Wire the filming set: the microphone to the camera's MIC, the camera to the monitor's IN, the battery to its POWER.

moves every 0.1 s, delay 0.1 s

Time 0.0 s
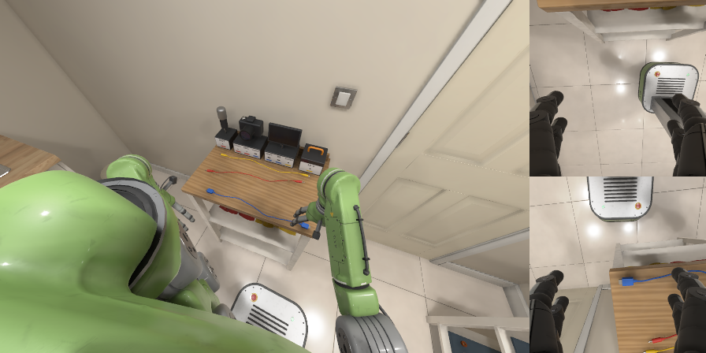C552 R547650309500600500409500541126t518426647i518574647m482574647r482426647e554615237 L420650319500600500591500459126t518574647i518426647m482426647r482574647e464615262

R500500499 L500499499
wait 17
R502500499500501500500 L501501500501501500500t500499500i500501500m500501500r500499500
R511503501500507500500t500506500i500494500m500494500r500506500 L504505508504507503500t500495500i500505500m500505500r500495500
R521508504500515500500t500512500i500489500m500489500r500511500 L508509518506513505500i500505500m500505500r500495500
R532513508500522500500t500511500i500489500m500489500r500511500e506508506 L514513527505521505500t500495500i500505500m500505500r500495500e499517502
R539516510500527500500t500509499i500489499m500489499r500511499e504502504 L519515532503528503500t500497500i500504500m500504500r500496500e497511506
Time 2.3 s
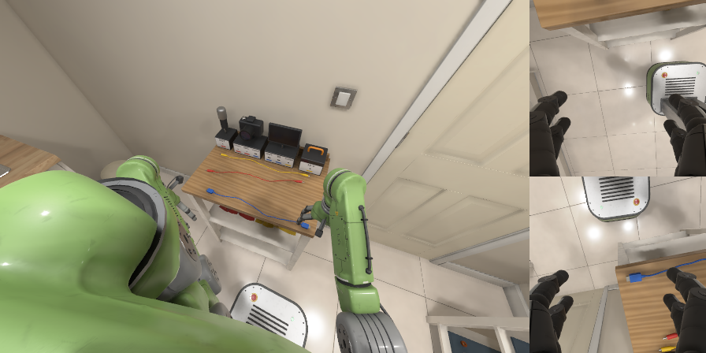C552 R556653311500600500418500558111t518437647i518564647m482564647r482436647e555618239 L423654326495600506582507444121t518569647i518431647m482431647r482569647e464622263

R543517511501530500500t500506500i500489500m500489500r500511500e505498502 L525514532501531502500t500497500i500505500m500505500r500495500e496506509
R544517511501531499500t500505500i500489500m500489500r500511500e505497502 L528511529500532501500t500497500i500504500m500504500r500496500e497504510
R500499499500500500500t500506500i500488500m500488500r500512500e500500500 L500499499500500500500t500497500i500504500m500504500r500496500
R481492493t500507500i500489498m500489498r500511498 Lt500497500i500504500m500504500r500496500
Rt500508500i500489494m500489494r500511494 Lt500497500i500504500m500504500r500496500
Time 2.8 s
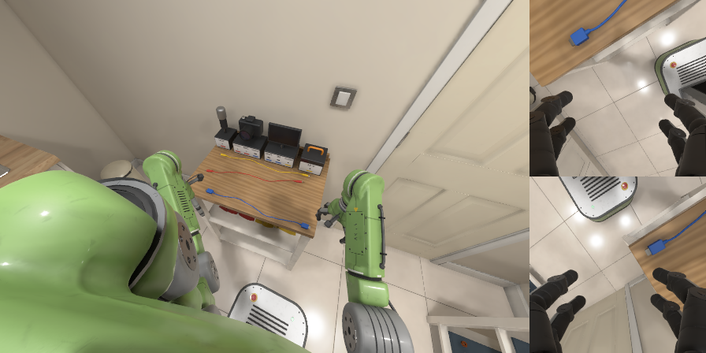C553 R564657313499600500434500575087t518445647i518549647m482549647r482451647e557616240 L427657333495600507566509426110t518564647i518437647m482437647r482562647e462623265

Rt500508500i500488488m500488488r500512488 Lt500497500i500504500m500504500r500496500
Rt500508498i500488486m500488486r500512486 Lt500497500i500504500m500504500r500496500
Rt500509494i500489489m500489489r500511489 L501500500t500497500i500504500m500504500r500496500
Rt500509491i500490495m500490495r500510495 Lt500497500i500504500m500504500r500496500
Rt500510488i500490499m500490499r500510499 Lt500497500i500504500m500504500r500496500
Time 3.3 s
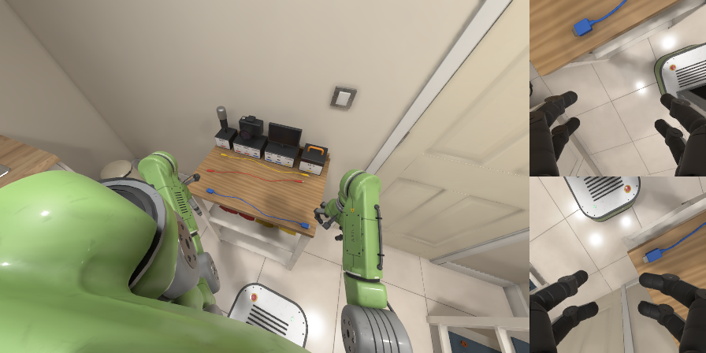C552 R564657313499600500433500574055t518459643i518530631m482530631r482470631e557617240 L427657333495600507567509427100t518559647i518443647m482443647r482557647e463623265

Rt500511490i500495500m500495500r500505500 Lt500496500i500504500m500504500r500496500
Rt500509493i500495500m500495500r500505500 Lt500496500i500504500m500504500r500496500
Rt500508497i500497500m500497500r500503500 Lt500496500i500505500m500505500r500496500
Rt500507499 Lt500497500i500505500m500505500r500495500
Rt500506500 Lt500497500i500505500m500505500r500495500
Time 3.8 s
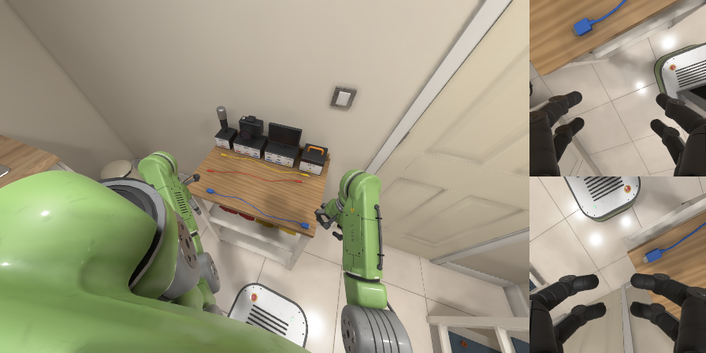C552 R564657314499600500433500574030t518475631i518521631m482521631r482479631e557617240 L427657333495600507568509427087t518553647i518450647m482450647r482550647e463623265

Rt500505500 Lt500496500i500505500m500505500r500495500
Rt500501499i500496499m500496499r500504499 Lt500496500i500505500m500505500r500495500
R508503501500505500500i500499500m500499500r500501500 L497499508500504500500t500496500i500505498m500505498r500495498
R519507504500513500500t500501500 L492498521500509501500t500496500i500505496m500505496r500495496
R530512508500522500500 L488497533500514501500t500496499i500505493m500505493r500495493
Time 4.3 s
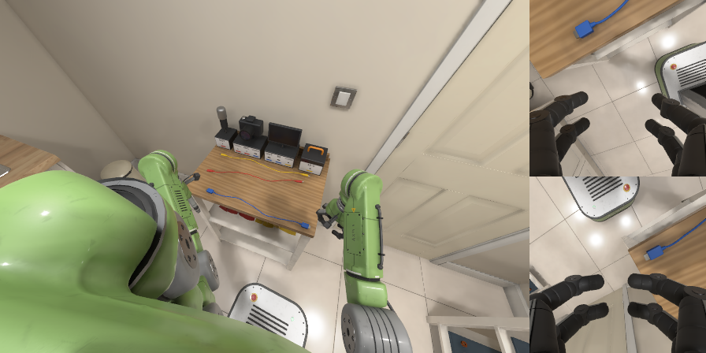C552 R567658314499600500437500577025t518478630i518519631m482519631r482481631e557617241 L426657336495600507565509424075t518548647i518457646m482457646r482543646e463623266

R539516511500528500500i500501500m500501500r500499500 L487497539499517501500t500496499i500504493m500504493r500496493
R544518512500531499500 L499499535499521502500t500496497i500504493m500504493r500496493
R545518511501532499500 L516501525499525502500t500494493i500504493m500504493r500495493
R545517510501531499500 L531502517499529502500i500505493m500505493r500495493
R543516509501530499500 L537503513499532502500t500495493i500505494m500505494r500495494
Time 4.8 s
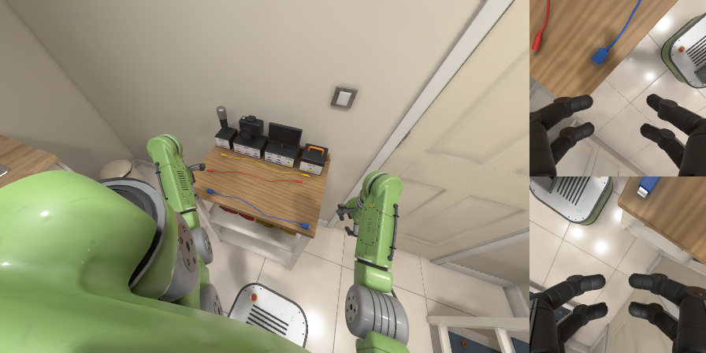C553 R590668321499600499490500599024t518480631i518520631m482520631r482480631e566624250 L429657353496600506526507404057t518539641i518466634m482466634r482534634e458620280

R537514508501526499500 L540504512499532501500t500496494i500505497m500505497r500496497
R528511506501520499500 L540505512498532501500t500496494i500504499m500504499r500496499e508496505
R516506504501512499500 L539505513498532501500t500496495i500505500m500505500r500495500e508494507
L539505513498532500500t500496496i500505500m500505500r500495500e508495509
L539504513499532500500t500496498i500505500m500505500r500495500e508497511
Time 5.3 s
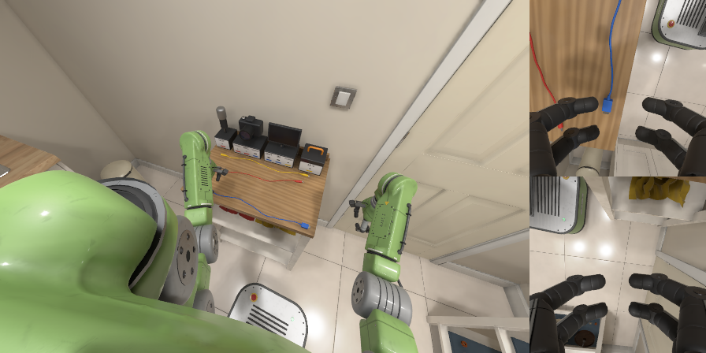C553 R602673324500600500520500598024t518480631i518520631m482520631r482480631e571627255 L450661361496600504468503405044t518533632i518473631m482473631r482527631e462618284

L539504512499532500500t500496499i500505500m500505500r500495500e509496511
L539505512499532500500t500496500i500505500m500505500r500495500
L539505513499532500500t500496500i500505500m500505500r500495500
L540505513498532500500t500494500i500505500m500505500r500495500
L540504513498532500500t500495500i500505500m500505500r500495500
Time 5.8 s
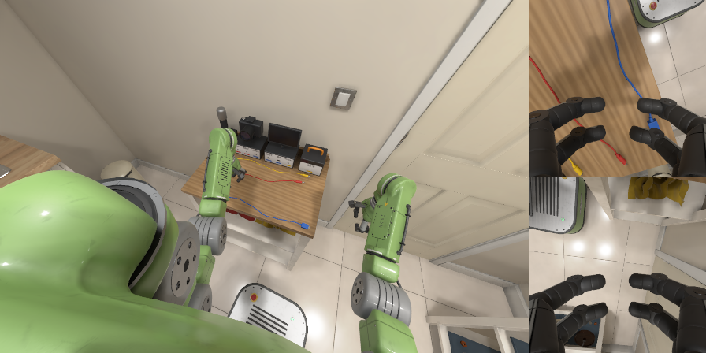C552 R602674324500600500520500598024t518480631i518520631m482520631r482480631e570627255 L471664368498600503420500440030t518526631i518480631m482480631r482520631e467617291

L539504513499532500500t500495500i500505500m500505500r500495500
L539504513500532499500t500495500i500505500m500505500r500495500
L539504513499531499500t500495500i500505500m500505500r500495500
L539504512499531499500t500495500i500505500m500505500r500495500
L538504513500531499500t500495500i500505500m500505500r500495500
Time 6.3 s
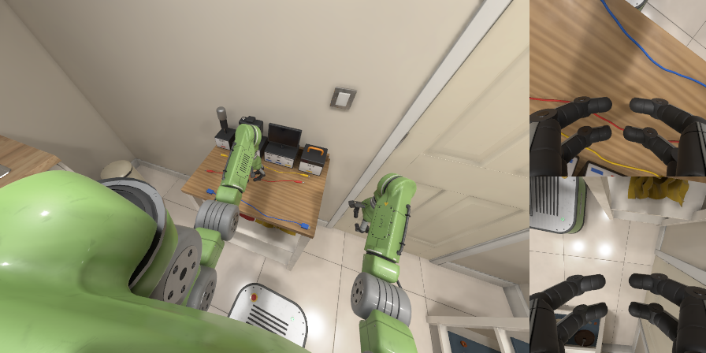C552 R602674324500600500520500598024t518480631i518520631m482520631r482480631e570627255 L490667375498600501401499489016t518519631i518486631m482486631r482514631e473614299

L536504512500530499500t500495500i500505500m500505500r500495500
L530503510500525499500t500495500i500505500m500505500r500495500
L523502507500519499500t500495500i500505500m500505500r500495500
L513501504500512499500t500495500i500505500m500505500r500495500
L505500501t500495500
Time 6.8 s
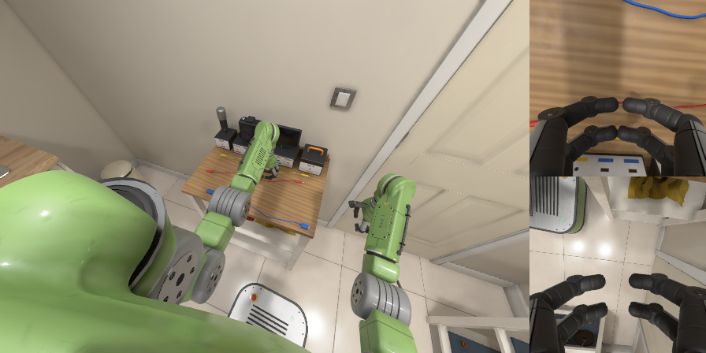C553 R602674324500600500520500598024t518480631i518520631m482520631r482480631e570627255 L506669381500600500406500534002t518511631i518494631m482493631r482507631e480611307

Lt500495499
Li500502499m500503498r500497498
Lt500498498i500504498m500506497r500494497
Lt500498498i500505497
hold
R500499498 L499499498m500505497
Li500503498r500495497
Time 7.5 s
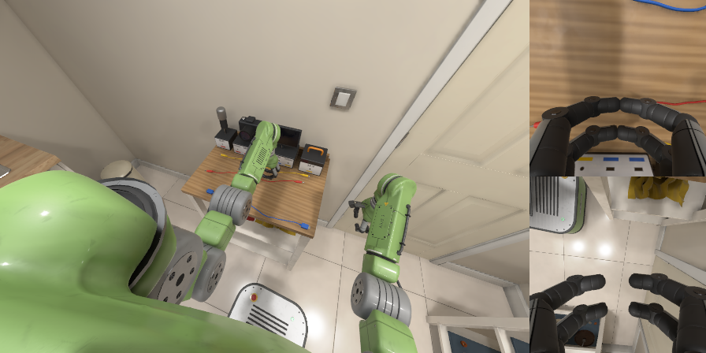C553 R602674324500600500520500598024t518480631i518520631m482520631r482480631e570627255 L506669381500600500406500535000t518508631i518496631m482494632r482506632e481611308

Lm500504497
Lr500496497
Lt500498498
B501501500
Lt500499498 B503507501
Lm500503498 B507518502
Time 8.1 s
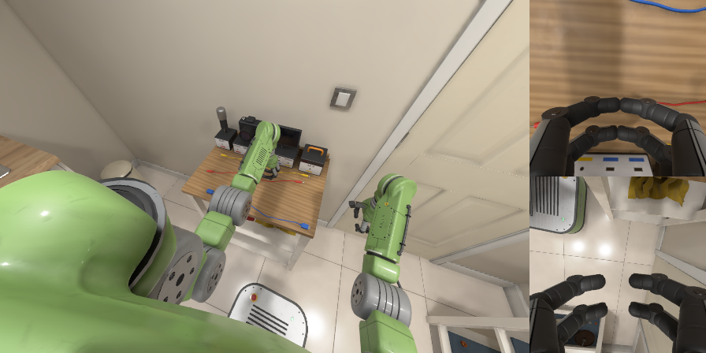C552 R602674324500600500520500598024t518480631i518520631m482520631r482480631e570627255 L506669381500600500406500535000t518508631i518496631m482494631r482506631e481611308

Lr500497498 B512530504
Lt500498499i500502498 B516540505
B520548507
R497499502499500500500 B522555507
L499498499500500500500i500502499 B524559508
